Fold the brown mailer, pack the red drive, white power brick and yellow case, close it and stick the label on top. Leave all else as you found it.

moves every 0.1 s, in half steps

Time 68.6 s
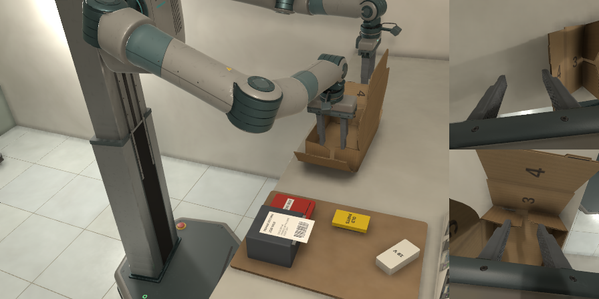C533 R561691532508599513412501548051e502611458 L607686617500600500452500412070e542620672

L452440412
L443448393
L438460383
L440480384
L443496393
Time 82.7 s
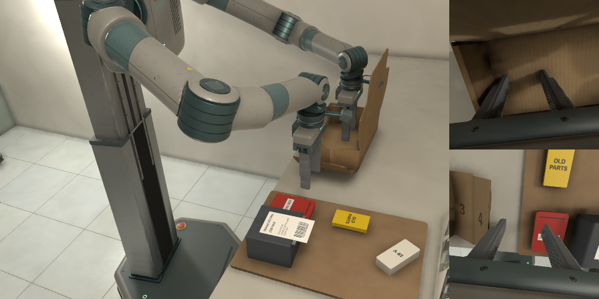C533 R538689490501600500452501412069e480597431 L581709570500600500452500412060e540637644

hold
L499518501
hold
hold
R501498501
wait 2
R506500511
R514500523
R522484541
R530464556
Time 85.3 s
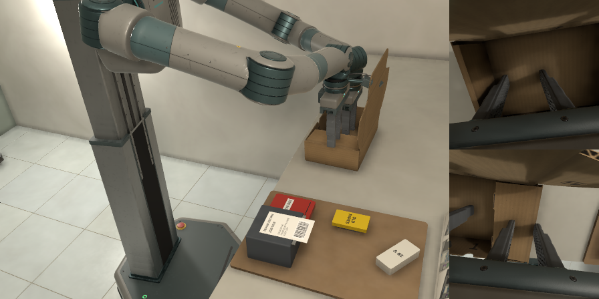C533 R562690534500600499452499412036e511603470 L581709570501600500452500412060e540637644

R495606490503500500490
R507504498500500500500 L507506498
R510504501503500497508
R510502504
hold
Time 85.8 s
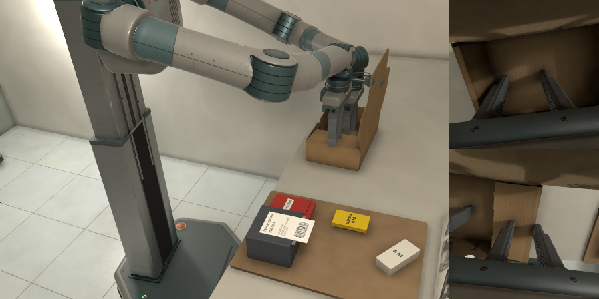C533 R563690534498600497452497412037e513602472 L582709570500600500452500412060e540637643

hold
hold
R496492502505500497500
R492482500507500495528
R484478488
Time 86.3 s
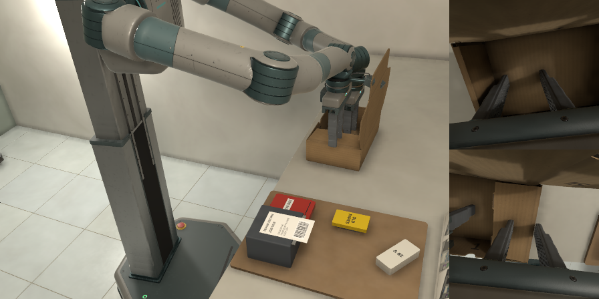C533 R563690534500600500452500412056e511602469 L583709570500600500452500412060e540637644

R477482469504498498536
R473496455
R473510452
R481528464500500500500
R489542479
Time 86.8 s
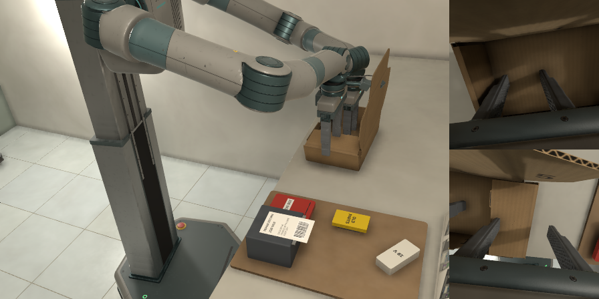C533 R558689527501600502453502412092e507602460 L583709570500600500452500412060e540637644

R495536493
hold
R495526493 L496506502500500500500
hold
hold
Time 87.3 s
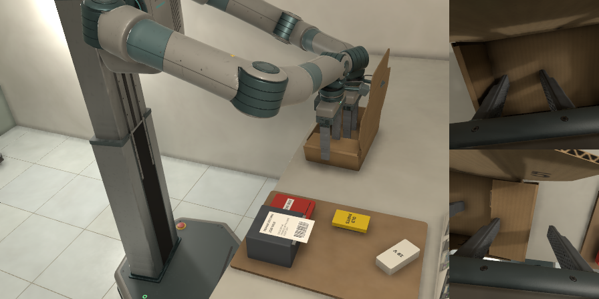C533 R558691527503600505453506412093e505603459 L583709570501600500452500412060e540637644

hold
hold
hold
R500512497505500497496
R506504503518500492483
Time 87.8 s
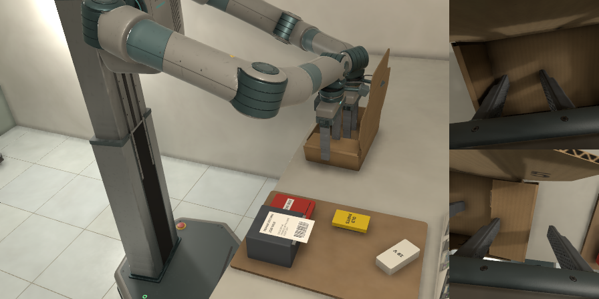C533 R558691527504600507453508412091e504604458 L583709570501600499452500412060e540637644

R510500509529502486500
R512500513530502484489
R517496526523502486500
R519494536
R519494541
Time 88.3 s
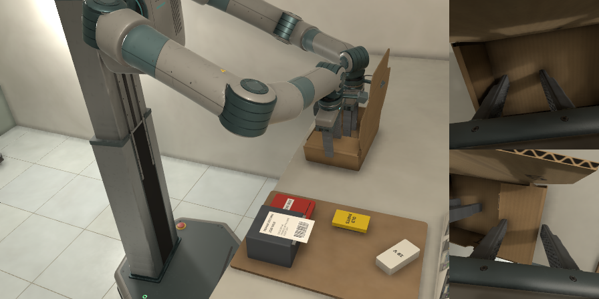C533 R561691531513596524454528416066e498608452 L583709570500600500452500412060e540637644

R518498537500500500496
R511510523492500503500
R503522508482500508488
R497530497472500513500
R494532495470500516500
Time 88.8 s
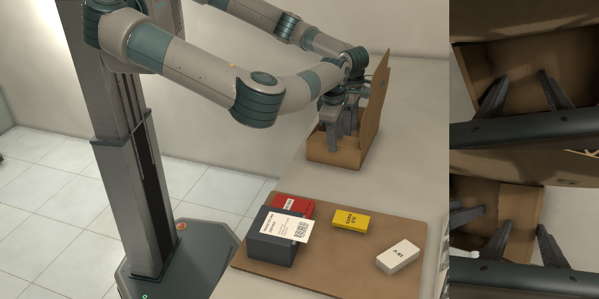C533 R564693535510598517453520414050e504608460 L583709570500600500452500412060e540637644

R494526495475500513500
hold
hold
hold
hold
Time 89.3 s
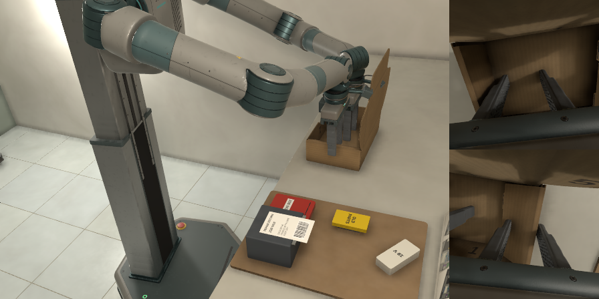C533 R563697534504600507453508412050e508607466 L583709570500600500452500412060e540637644

R499500499
R497508497497500500496 L496508502
R497522495492500503500 L496512502
R495538493490500505493 L496514502
R495546493
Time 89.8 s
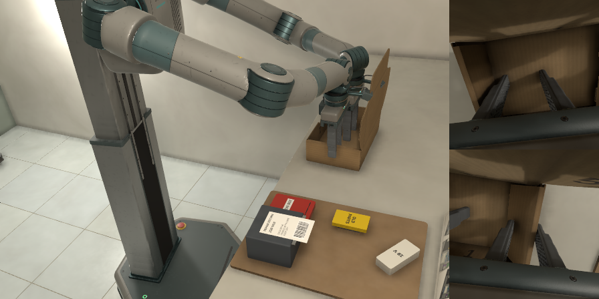C533 R563700533502600503452504412039e509608468 L583709570500600500452500412060e540637644

R495546493496500502495
R495534490
R495522490499500501491
R494508489
R492500488500500500490
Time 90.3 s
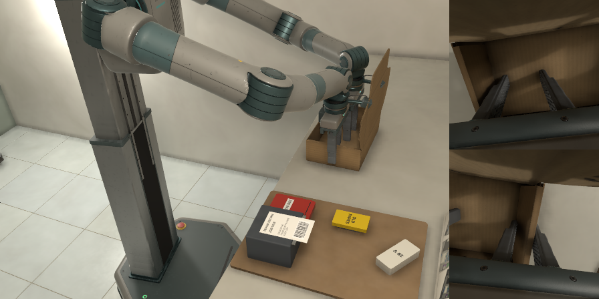C533 R562705532502600502453503412027e509611469 L583709570500600500452500412060e540637644

R491496484500500500490
R491490484497500500490
R492486485497500500490 L497516503
R494484489497500500490
R497484495499500501491
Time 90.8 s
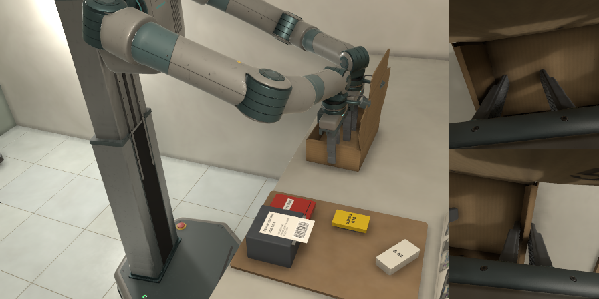C533 R561704530502600502452503412013e507611467 L582708569500600499452499412060e540637644

R498486496499500501492
R500488500499500501494
R500490500500500500495
R500490500500500500495
R500490500501500499495
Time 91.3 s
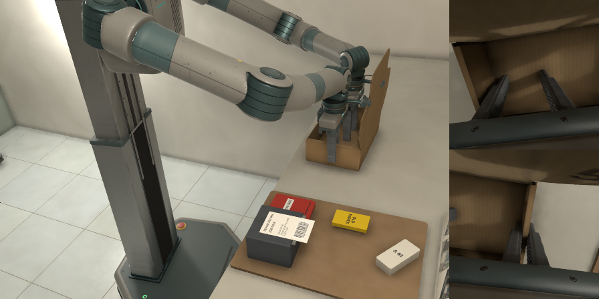C533 R561704530501600501452501412009e508610467 L582708569500600499452499412060e540637644

hold
hold
R499504499
R497518497
R497530497
R497538497
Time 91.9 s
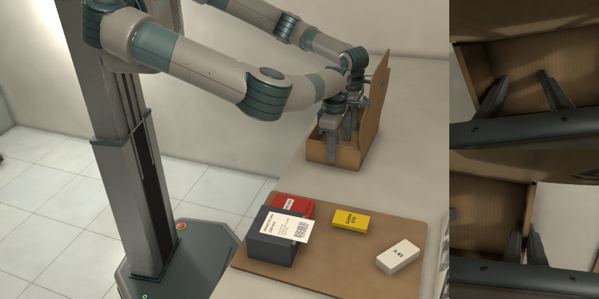C533 R561704530501600501452501412009e508611468 L582709569500600499452500412060e540637644

R497540497
hold
hold
hold
hold
hold
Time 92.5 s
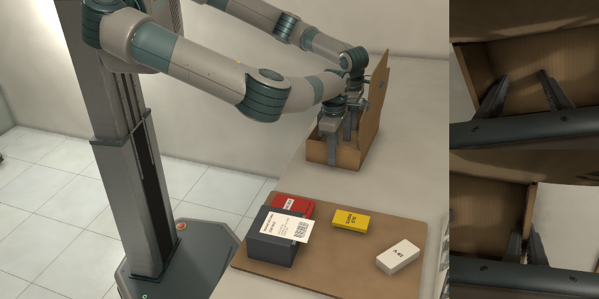C533 R561706530502600500452501412009e508612468 L582709569500600499452500412060e540637643

L497486506
L497452506
L499400507
L503360508499500499496
L517364532496500502500
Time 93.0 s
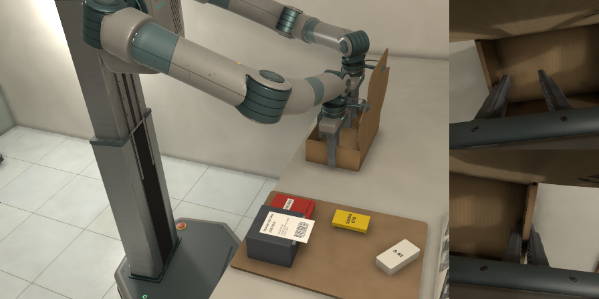C533 R561707530502600501452502412009e507612468 L583693571501600499452500412056e543633646

L535392560492500503468
L556428596489500506500e506452575
L572454615486500509472e499454579
L596460615486500509500
L615456597486500506500
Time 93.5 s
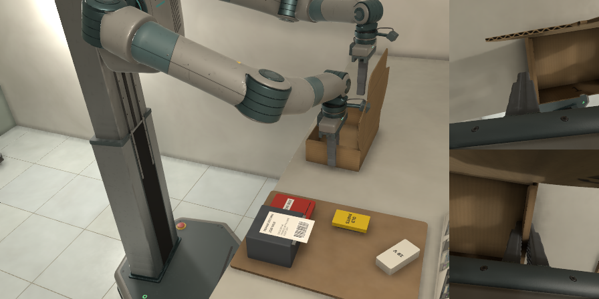C533 R561707530502600501452502412009e507612468 L597680590496599491452490413000e545623660

L629456556490500505500
L635458514492500503500
L617470457490500505500
L589480413486500506500
L535488416482498508500
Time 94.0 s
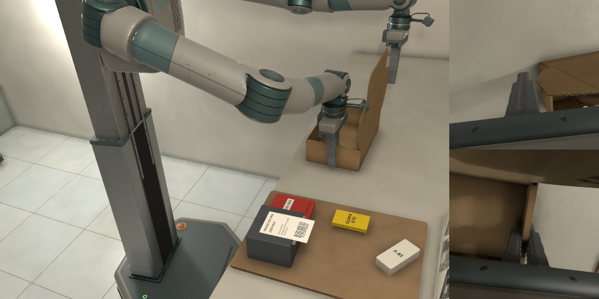C533 R561707530502600501452502412009e507612468 L620673587490598482453479414000e552612645

L484494448481498507500
L443498489479498503500
L419500516477498498500
L405502520478498491500e442566634
L397502507481498483500
